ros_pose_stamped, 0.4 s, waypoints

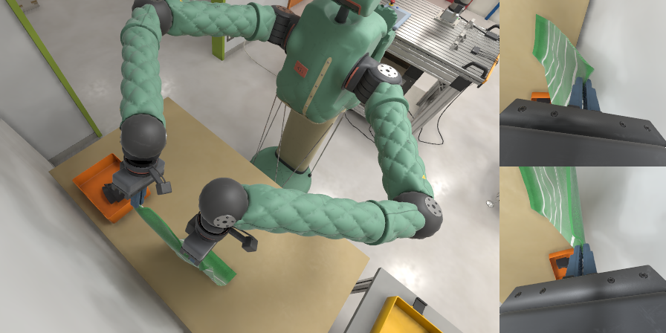R 974 7 1301, 38 2 -92, 91 17 38, 4. L 964 215 1304, 38 -1 -92, 92 14 38, 4. Base. Camera 1015 335 1924, -44 -27 -86, -66 74 10
right_pose: {position: {x: 0.9745, y: 0.0068, z: 1.3012}, orientation: {x: 0.633, y: 0.750, z: 0.131, w: 0.143}}
right_gripper: {position: 0.0042}
left_pose: {position: {x: 0.9644, y: 0.2149, z: 1.3035}, orientation: {x: 0.646, y: 0.738, z: 0.123, w: 0.149}}
left_gripper: {position: 0.0041}
base: {forward: 0.0000, left: 0.0000, turn_left: 0.000}

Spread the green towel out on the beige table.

right_pose: {position: {x: 1.0344, y: -0.0603, z: 1.3512}, orientation: {x: 0.686, y: 0.695, z: 0.154, w: 0.151}}
right_gripper: {position: 0.0061}
left_pose: {position: {x: 1.0251, y: 0.1619, z: 1.3535}, orientation: {x: 0.688, y: 0.693, z: 0.152, w: 0.155}}
left_gripper: {position: 0.0000}
base: {forward: 0.0003, left: 0.0002, turn_left: 0.000}
